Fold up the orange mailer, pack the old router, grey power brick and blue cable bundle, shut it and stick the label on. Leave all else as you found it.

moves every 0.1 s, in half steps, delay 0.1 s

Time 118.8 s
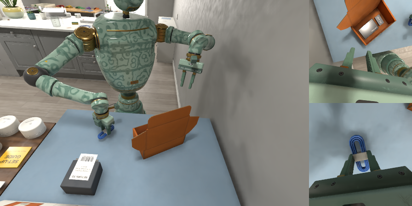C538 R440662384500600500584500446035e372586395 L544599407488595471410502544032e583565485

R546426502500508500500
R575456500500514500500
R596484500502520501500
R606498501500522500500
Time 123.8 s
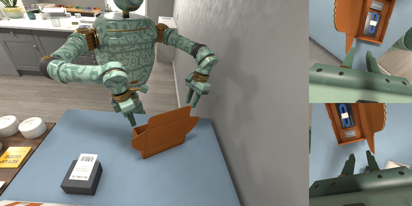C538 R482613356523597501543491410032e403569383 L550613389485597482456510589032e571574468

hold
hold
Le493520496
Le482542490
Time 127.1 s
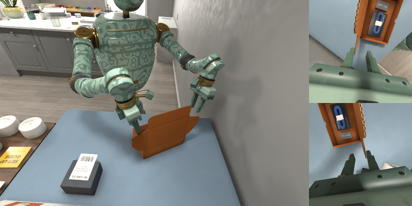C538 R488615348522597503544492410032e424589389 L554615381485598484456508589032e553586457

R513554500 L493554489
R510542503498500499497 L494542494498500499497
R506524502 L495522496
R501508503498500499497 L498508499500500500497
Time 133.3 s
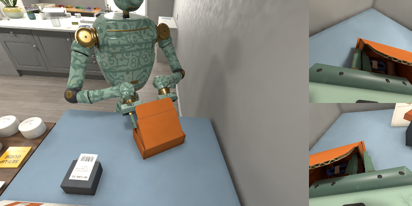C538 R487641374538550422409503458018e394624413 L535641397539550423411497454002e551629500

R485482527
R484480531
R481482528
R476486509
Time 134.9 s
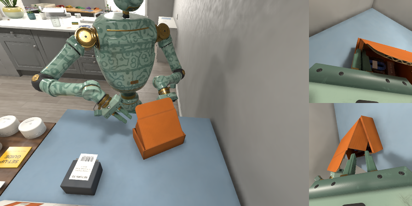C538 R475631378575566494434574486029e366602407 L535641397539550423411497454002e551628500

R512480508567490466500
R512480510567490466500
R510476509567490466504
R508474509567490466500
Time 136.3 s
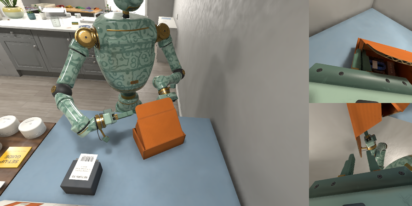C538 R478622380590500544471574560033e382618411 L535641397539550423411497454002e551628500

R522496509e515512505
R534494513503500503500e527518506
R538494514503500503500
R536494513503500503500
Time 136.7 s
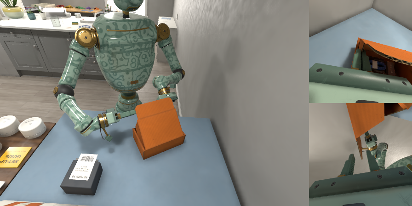C538 R482621382590500544470573561033e385620411 L535641397539550423411497454002e551629499

R528496511504500501495
R515498505
R506500502500500500495
hold
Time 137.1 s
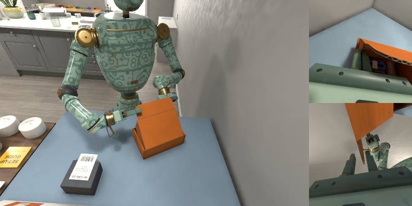C538 R488620384590500544469571563028e388621411 L535641397539550423411497454002e551628499

R500498500500500500495
hold
R500500500500500500495
hold
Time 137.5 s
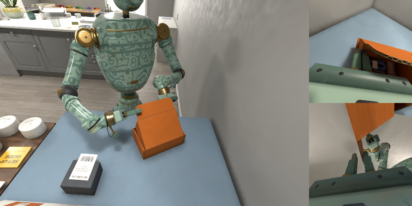C538 R488620384590500544469572563018e388621411 L535641397539550423411497454002e551628499

R499500502500500500496
hold
R500498500500500500497
hold
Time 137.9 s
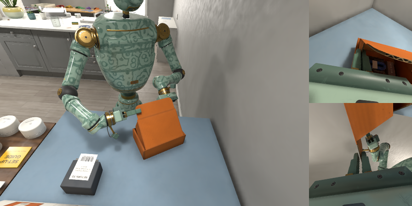C538 R488621384590500544469572563008e388621411 L535641397539550423411497454002e551628499

R500498500500500500497
hold
hold
R500498500498500499505
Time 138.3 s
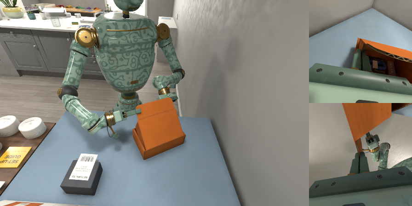C538 R488621384590500544469571563002e388621411 L535641397539550423411497454002e551628499

L500500500500500500516
hold
hold
hold
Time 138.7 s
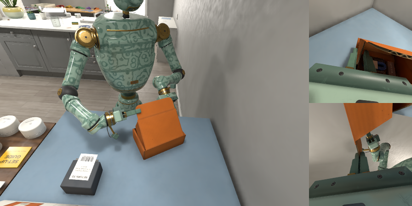C538 R488620383590500544470572562002e388621411 L535641397539550423411497454018e551628499

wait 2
L499498504
L493490515
L487482527e500504513
L486478533
L491482531
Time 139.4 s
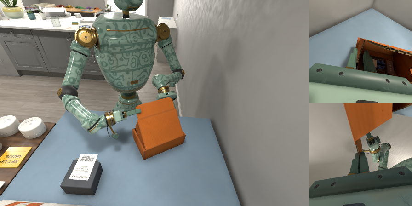C538 R488620383590500544470572562002e388621411 L534639400539550423411497454018e551629501

R499500502 L505486525
R499502502497500501500 L523490522501500498503
R498506506487500494500 L547490525504506499500
R496510507471500487500 L563488528511516497509e576454538
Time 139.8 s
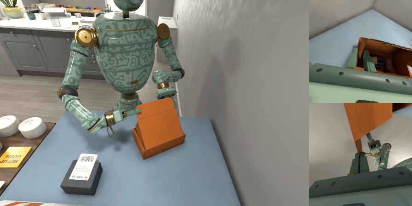C538 R488620384590500544470572562002e388621412 L534636406539550423411498454020e552629505

R495516509456500480500 L554482517525534495500e592432520
R496520511445500475500 L533480502538548493509e588420494
R497524510442500472500 L513478491543556490500e569418473
R496524507438500470500 L505478489545558491508
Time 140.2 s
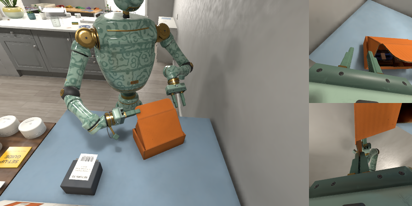C538 R487623385590500544481590540002e389624415 L544633409524562425404507474038e569617509

R498524506438500470500 L503478490545558491500
R499524504438500470500 L502478492544558493508
R500524500438500470500 L502478494544558493500
R503522497438500470500 L504476495544558493508
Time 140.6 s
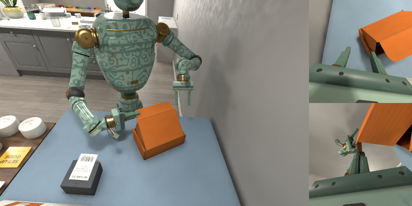C538 R487629387590499544502600498002e393628420 L546628407501582443403515519054e578602500

R504522495440500471500 L506474495545558491500
R504520493440500471500 L505474497545558491509
R505520491438500470500 L507474498545558491500
R505518491440500471500 L509472497542556492508
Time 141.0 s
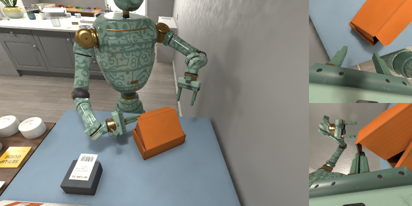C538 R487633385590499545522587456002e399631422 L547623406489596474421508561071e578589485

R505516491449502476500e531508508 L509470497543556490500
R505512491460502481500 L506474495540552492500
R503506497476500490500 L474484484527534494500
R500500500492500498500 L440496469
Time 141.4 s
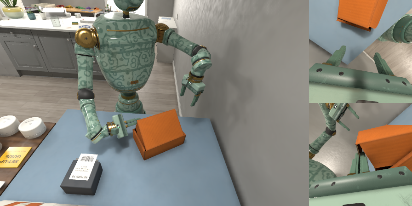C538 R488637383590499544535561429002e405632423 L549618405492599508451489587079e571576469

R499496504507502504500 L419504463
R496492505518502510500 L419506463e445508456
R495490509531500516500 L419506464
R495488511538498520500 L419508464
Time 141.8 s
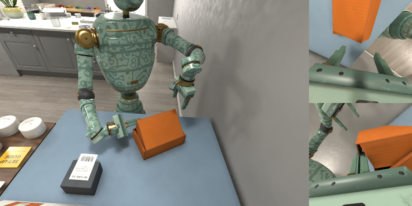C538 R488636384590499544534564431002e405632424 L535618397494599514456485589079e560574458

R495486511539498523500 L421516465
R495486511539498523500 L424528468498500499497
R495488509536500519500 L429544474
R496490507527500515500 L439552481497500501495
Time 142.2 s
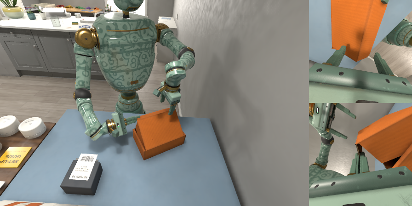C538 R487634385590500544523586454002e400632423 L518622390494599514456485589075e546576450

R499494504514498509500 L461556492
R499498502503498503513 L483550501
L496530505
hold
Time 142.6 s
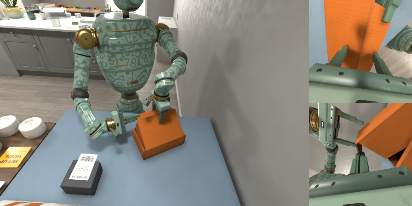C538 R487633386590499544517592466002e397631423 L509633387493599513456485589070e538582448

L500500500500500500500
L500500500500500500497
hold
R497498501
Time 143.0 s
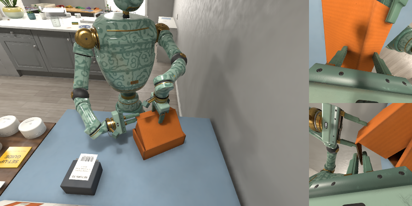C538 R487633386590500544517592465015e397631423 L509634388493599513456485589068e538583448

R487498496
R474500488
R462500480
R458500479496498501508
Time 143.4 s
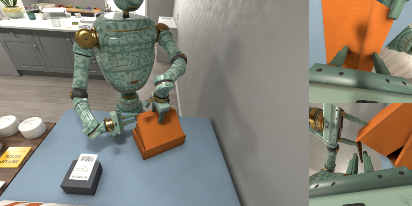C538 R484633385590500544517592465015e396630422 L509634388493599513456485589068e538583448

R472508481475490505500
R492516485453480511507
R505520485441474513500
R505520483437474514508
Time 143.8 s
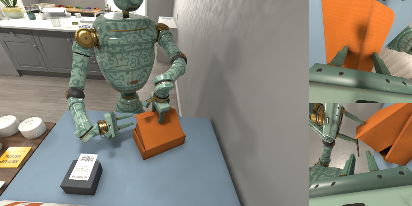C538 R479634381586511549517585451030e394626416 L509634388493599513456485589068e538583448

R503520482437474514500e526478468
R501520482437474514507
R502518480440474513500
R503518478440474513508
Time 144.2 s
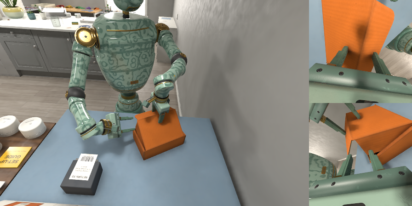C538 R480639377574542552522558422045e399621409 L509634388493599513456485589068e538583448

R505518476439474515500
R505520476437474514507
R507522477440476513500
R510526482446478511500
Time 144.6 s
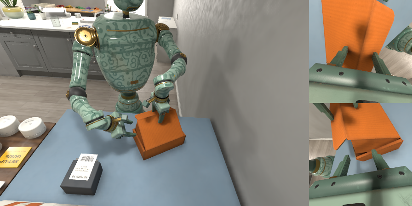C538 R480643372559570540535522409060e403619406 L509634388493599513456485589068e538583448

R515532492466486508500
R518536503486494504500e524518518
R511536505
R505534504
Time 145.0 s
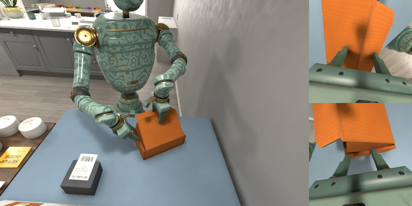C538 R483650370551582526544500410060e407621408 L509634388493599513456485589068e538583448

R500528500
R499522502
R499524502
hold
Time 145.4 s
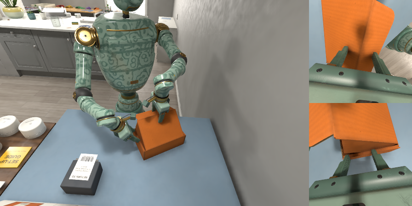C538 R484653371553581525544499410060e408623410 L509634388493599513456485589067e538583448

hold
L501506496493500496497
L501510496484498491500
L502516494476498489500
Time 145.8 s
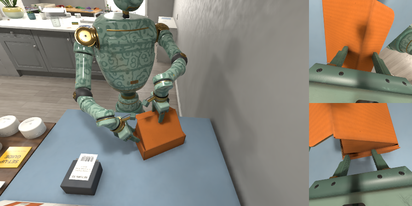C538 R484653371553581526544499410060e408623410 L509634388496599510456489589065e539583449

L502518492471498487495
L502516492467500484500
L502516492467500484495
L505514491467500484500
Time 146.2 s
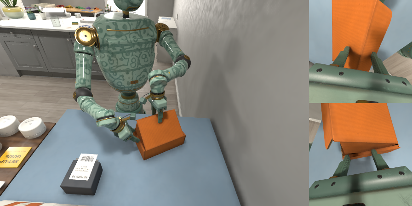C538 R484653371553581526544499410060e408623410 L510637387506599489455513589055e545587453

L505514491467500484495
L505516491467500484500
L502518492467500484495
L501524498467500484500
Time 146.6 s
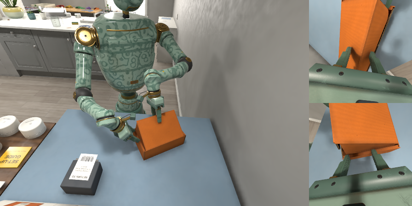C538 R484653371553581526544499410060e408623410 L510640387517593467458537583046e549592457

L499528502471500485500
L496532507480500490500
L495532511
L496522507498500499500
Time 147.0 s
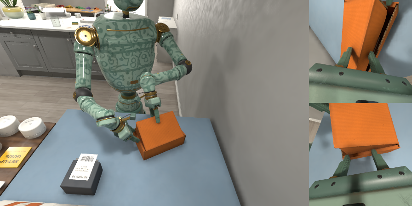C538 R484653371553581526544499410060e408623410 L509645388525584452462554575047e551598460

hold
hold
L499510502513500506507
L496516507526500512513
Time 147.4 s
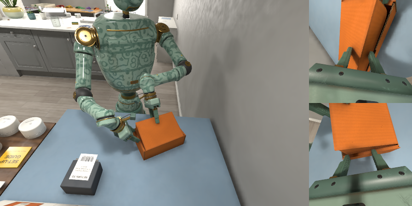C538 R484653371553581526544499410060e408623410 L508646389524584452462554575047e551599461

L495516511531500516500
L495514511531500516500
L495518509533500516500
R497520501 L496520507531500516500
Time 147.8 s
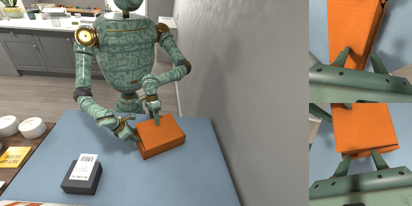C538 R484653371553581526544499410060e408623410 L507649392515594471457533584060e550598460

R492504500 L496524505527500513500
R487484496 L499528504522500511500
R485464493 L499526502515500507500
R483452493 L499518502
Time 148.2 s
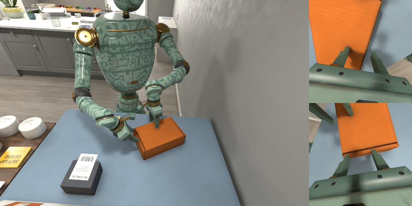C538 R482651370552582526544500410060e407622410 L507654393505599488455513589060e546598458

R489470496
hold
hold
hold
L499504502
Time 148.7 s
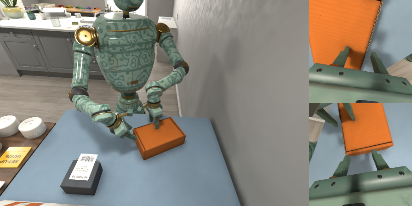C538 R480646369551582526544500410060e405620407 L507656393506599489455512589060e545598458

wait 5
R502500501
hold
R500500500
hold
hold
Re483486488
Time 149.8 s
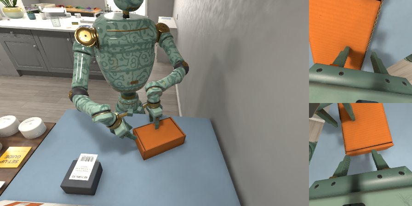C538 R481646369551582526544500410060e405620407 L507656393506599489455512589060e545598458

Re464470474
Re456458466
Re458454466
R500498500e462450467
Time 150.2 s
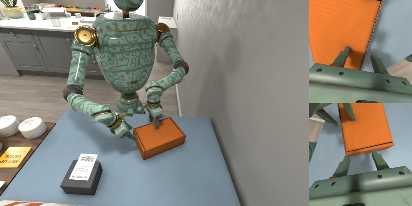C538 R481647369551582525544500410060e399615403 L507656393506599489455512589060e545598458

Re468448469
Re473446471
Re479446473
Re483446474
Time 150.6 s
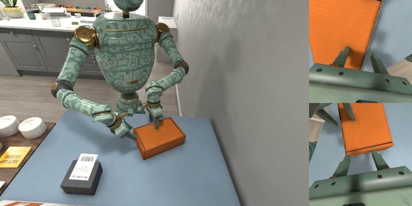C538 R481647369551582525544500410060e393604396 L507656393506599489455512589060e545598458

Re487448475
Re490448478
Re495452482
hold
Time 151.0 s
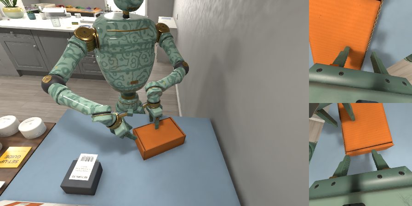C538 R481647369551582525544500410060e390593391 L507656393506599489455512589060e545598458

hold
hold
R486502491485508502497 L499476502
R472506483468516503495 L505448506
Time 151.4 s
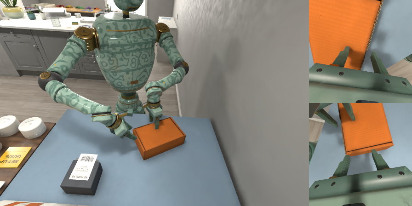C538 R481646369551582525544500410060e390590390 L507656393506599489455512589060e545598458

R455506478453524504495 L523428520
R446504473444528506495 L544428541
R444502472439530506496 L564440557
R444500470438532506495 L575456569e581482556
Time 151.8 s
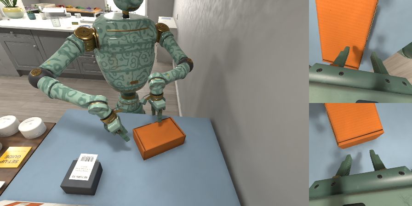C538 R472648364550586491530473408050e377587393 L511643397505599489455512589060e553592459

R442500470438532506495 L582464573
R440496469438532506495 L582466573
R439494468438532506495 L582466573
R439492468436534505495 L580468573
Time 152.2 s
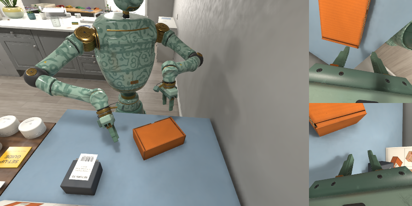C538 R460648359539574446513437423040e369590399 L527635411505599489455512589060e570588473

R437490472436534505496 L568472563
R435490474435534507495 L554478550
R434490476435534507495e513554525 L531486528
R435494480437534508496e520554525
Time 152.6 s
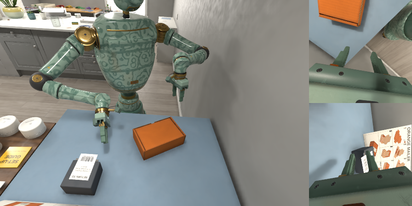C538 R447647353520543412501410457030e367600405 L541629424505599489455512589060e581583487

R443506480446530506500
R455522484456524505500 L500500500
R473536487474514504500
R488542490
